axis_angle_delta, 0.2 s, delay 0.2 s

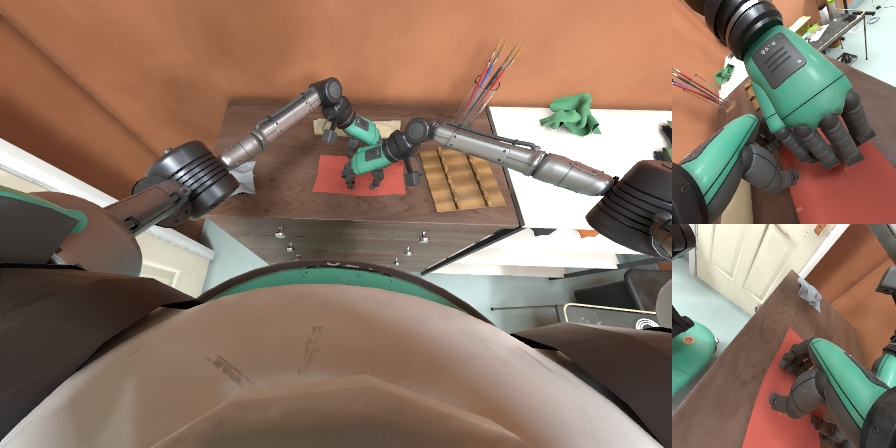R 419 -32 176, 1 -1 -100, -3 100 -1, 40, tips 15 19 124, 21 74 125, 4 74 125, -13 75 121, -27 76 109. L 510 -28 176, -1 -1 -100, -2 100 -1, 40, tips 15 -20 124, 21 -74 125, 4 -74 125, -12 -74 122, -27 -77 109. Base. Head 6 66. Camera 72 6 719, 38 4 -92, 10 -99 0

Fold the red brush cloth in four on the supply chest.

right position: -0.1 0.0 -0.5; rotation: -0.10 -0.99 -0.10 0.1; gripper: 4.0; thumb: 0.0 0.0 0.0; index: 0.0 0.0 0.0; middle: 0.0 0.0 0.0; ring: 0.0 0.0 0.0; little: 0.0 0.0 0.0
left position: 0.0 0.1 -0.6; rotation: 0.82 -0.35 0.45 0.1; gripper: 4.0; thumb: 0.0 0.0 0.0; index: 0.0 0.1 0.0; middle: 0.0 0.0 0.0; ring: 0.0 0.0 0.0; little: 0.0 0.1 0.0
